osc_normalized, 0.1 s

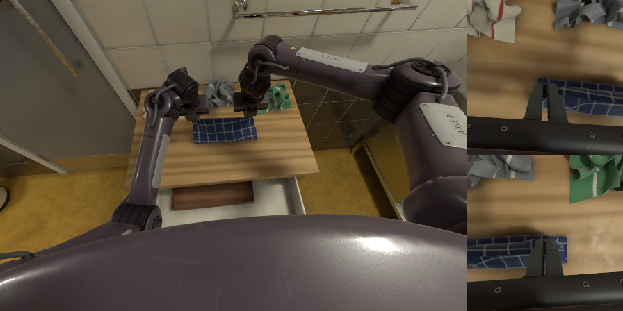R 589 -109 233, 31 0 -95, 0 -100 0, 2. L 592 81 231, 31 0 -95, -1 -100 0, 6. Base. Camera 121 -8 787, 47 -5 -88, -11 -99 0

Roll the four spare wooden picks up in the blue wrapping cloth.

[0.033, -0.003, -0.030, -0.004, 0.014, 0.001, 0.94, 0.032, 0.000, -0.031, 0.001, 0.014, 0.006, 0.91, 0.000, 0.000, 0.000]
